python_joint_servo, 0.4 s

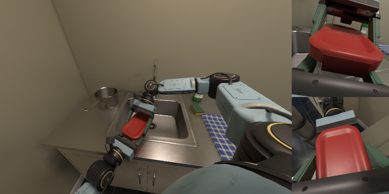R joints 79 65 -93 104 -47 69 -86, 368 -207 302, -28 70 -66, 93 37 0, 97. L joints 21 6 -60 100 -144 17 -14, 366 -203 265, 38 -93 -5, -93 -38 0, 77. Torso joints 371. Camera 91 -54 682, 66 -51 -56, -61 -79 0
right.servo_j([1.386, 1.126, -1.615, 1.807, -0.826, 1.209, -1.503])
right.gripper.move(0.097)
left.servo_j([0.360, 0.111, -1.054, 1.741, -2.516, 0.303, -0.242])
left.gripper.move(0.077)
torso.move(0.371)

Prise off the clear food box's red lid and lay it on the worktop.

right.servo_j([1.459, 1.118, -1.585, 1.824, -0.802, 1.241, -1.408])
right.gripper.move(0.090)
left.servo_j([0.363, 0.115, -1.054, 1.738, -2.512, 0.302, -0.241])
left.gripper.move(0.070)
